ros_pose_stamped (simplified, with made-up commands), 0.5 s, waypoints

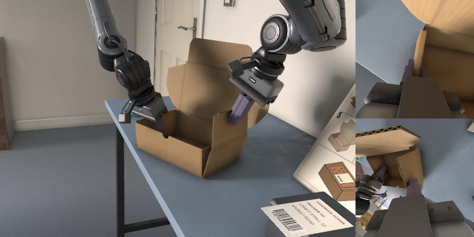R 234 -148 141, -2 40 -91, 4 -91 -41, 0. L 231 107 25, 46 2 -89, 5 -100 0, 13. Base. Camera -364 -551 382, 67 66 -33, 71 -70 5
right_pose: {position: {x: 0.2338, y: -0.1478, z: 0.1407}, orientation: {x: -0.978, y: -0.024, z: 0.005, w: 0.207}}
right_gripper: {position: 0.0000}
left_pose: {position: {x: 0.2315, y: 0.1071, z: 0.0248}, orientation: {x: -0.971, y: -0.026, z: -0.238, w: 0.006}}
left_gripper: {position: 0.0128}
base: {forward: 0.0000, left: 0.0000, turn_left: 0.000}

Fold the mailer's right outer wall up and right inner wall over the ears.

right_pose: {position: {x: 0.2307, y: -0.0837, z: 0.1188}, orientation: {x: -0.998, y: -0.023, z: 0.001, w: 0.050}}
right_gripper: {position: 0.0003}
left_pose: {position: {x: 0.2308, y: 0.1065, z: 0.0218}, orientation: {x: -0.968, y: -0.026, z: -0.249, w: 0.005}}
left_gripper: {position: 0.0069}
base: {forward: -0.0002, left: -0.0001, turn_left: 0.000}
